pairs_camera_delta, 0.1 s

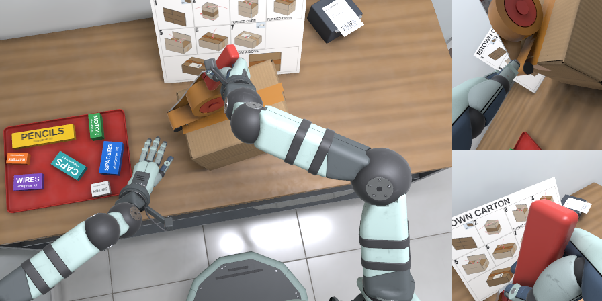R -24 -181 938, -67 -20 72, 67 -58 46, 13, tips 12 22 103, 19 45 105, 3 50 104, -10 45 101. L -171 64 1028, 1 10 99, -18 98 -10, 25, tips 47 -87 62, 23 -120 82, 4 -129 86, -15 -121 82. Base. Camera 1222, 1 -26 -97

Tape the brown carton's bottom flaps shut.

R: position x=+1 y=+3 z=+11 rotation rx=+0.5 ry=+0.5 rz=-0.1 grip=-12 thumb thumb_x=-8 thumb_y=+24 thumb_z=-10 index index_x=-1 index_y=-7 index_z=-3 middle middle_x=+1 middle_y=-13 middle_z=-6 ring ring_x=+0 ring_y=-3 ring_z=-1 | L: position x=+1 y=+0 z=+0 grip=+1 thumb thumb_x=+0 thumb_y=+0 thumb_z=+0 index index_x=+0 index_y=+0 index_z=+0 middle middle_x=+0 middle_y=+1 middle_z=+1 ring ring_x=+0 ring_y=+1 ring_z=+0 | base forward=+0 left=+0 turn_left=+0.0
